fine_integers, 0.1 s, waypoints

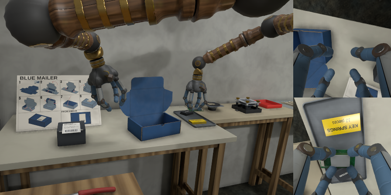R 785 -292 81, 0 0 -100, 92 40 0, 45, tips 0 -33 177, 31 -2 177, -2 32 177, -34 1 177. L 682 303 192, -1 -34 -94, -70 67 -24, 61, tips 0 41 179, 41 0 179, 0 -40 179, -41 0 179. Base. Camera -192 643 457, 84 -49 -24, -50 -87 5
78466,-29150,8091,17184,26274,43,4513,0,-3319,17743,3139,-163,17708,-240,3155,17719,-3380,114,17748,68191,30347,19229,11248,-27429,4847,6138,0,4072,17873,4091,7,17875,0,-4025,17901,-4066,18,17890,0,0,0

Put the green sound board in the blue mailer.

78451,-29226,8181,16968,26418,-33,2996,0,-2427,17315,1739,637,17108,261,1853,17119,-1877,-464,17053,68234,30321,19170,11253,-27491,4754,6130,0,4124,17934,4176,-86,17939,2,-4012,17879,-4224,11,17901,3,-39,-1
